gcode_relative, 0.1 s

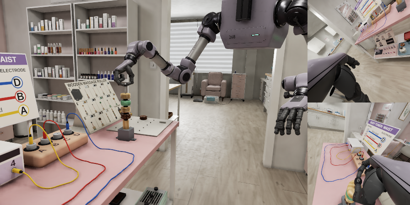R 593 -307 1024, 4 33 -94, 98 -19 -3, 8, tips 15 28 108, 22 58 110, 5 44 63, -12 43 56, -28 40 51. L 292 316 897, 20 14 -97, -97 19 -17, 96, tips 15 12 123, 26 -105 124, 5 -106 125, -16 -106 122, -40 -102 103. Base. Camera 1165 587 1141, -63 -75 -18, -77 64 1

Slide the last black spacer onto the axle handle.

T1 G91 G1 X0.1 Y-0.1 Z-8.8 A0.0 B0.0 C0.0 S0.0
